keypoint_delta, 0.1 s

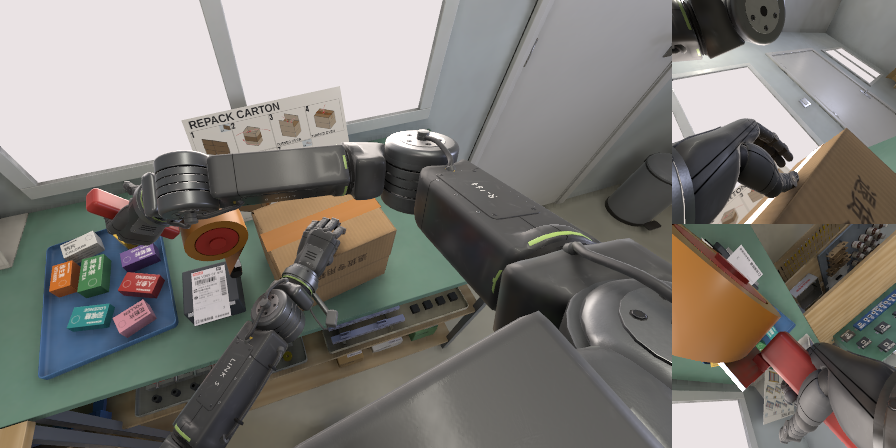R -322 409 334, -64 30 71, -41 64 -64, 5, tips -11 6 102, 14 24 72, 4 24 67, -7 18 64, -16 24 67. L 4 539 368, 34 59 73, -26 80 -53, 14, tips 13 -27 104, 18 -53 106, 4 -53 105, -10 -54 102, -24 -54 92. Base. Head -26 53. Camera 1572, 0 80 60, 100 0 0

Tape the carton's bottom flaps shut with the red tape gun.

R501510501508516500517514508t499500500i499499499m500500496r499500494l505500496 L499505500493520488506483513t499524502i500499500m500499500r500500500l499499500 B500500500
